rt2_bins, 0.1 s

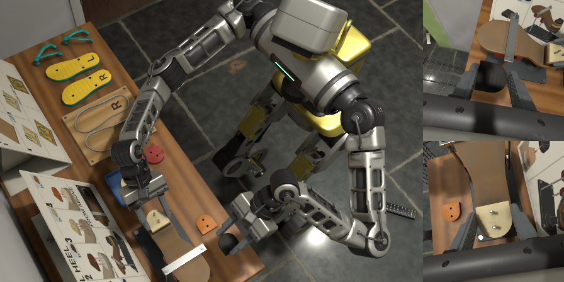R 576 73 116, 4 60 -80, 100 -6 0, 52. L 482 243 182, 67 -4 -74, -6 -100 0, 47. Camera 804 501 1405, -33 -36 -88, -79 61 5

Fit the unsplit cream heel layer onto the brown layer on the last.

0 128 128 128 128 128 128 96 128 128 128 128 128 128 170
